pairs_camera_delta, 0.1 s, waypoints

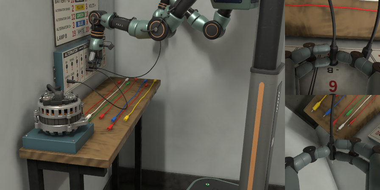R 59 -321 1893, -33 93 16, -73 -15 -67, 6, tips 0 -13 129, 12 11 130, -12 11 131. L -228 -124 1631, -14 94 32, -21 29 -93, 9, tips 0 15 130, 12 -12 130, -12 -11 131. Base. Camera 501, 1 -95 -30

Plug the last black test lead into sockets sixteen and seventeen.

R: position x=-1 y=+0 z=+1 rotation rx=+0.0 ry=+0.5 rz=+0.3 grip=-6 thumb thumb_x=+0 thumb_y=+17 thumb_z=-12 index index_x=+0 index_y=-13 index_z=-8 middle middle_x=+0 middle_y=-14 middle_z=-9 | L: position x=-3 y=+0 z=+1 rotation rx=+0.3 ry=-0.4 rz=+0.6 grip=+11 thumb thumb_x=+0 thumb_y=+4 thumb_z=+0 index index_x=+0 index_y=-6 index_z=+0 middle middle_x=+0 middle_y=-8 middle_z=+0 | base forward=+0 left=+0 turn_left=+0.0
